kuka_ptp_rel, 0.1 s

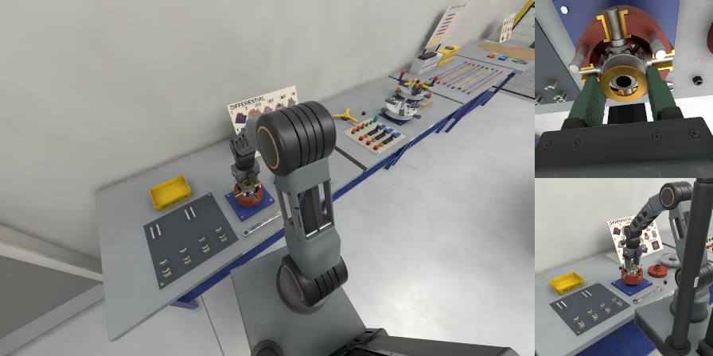R joints -5 20 115 0 45 -7, 461 36 984, 0 0 -100, 21 -98 0, 51. Torso joints 541. Base. Camera 10 137 1564, 58 -25 -77, -39 -92 0

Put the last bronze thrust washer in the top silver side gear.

PTP_REL {A1 0.01, A2 0.36, A3 0.02, A4 0.00, A5 -0.37, A6 -0.01}
GRIP(40.7)
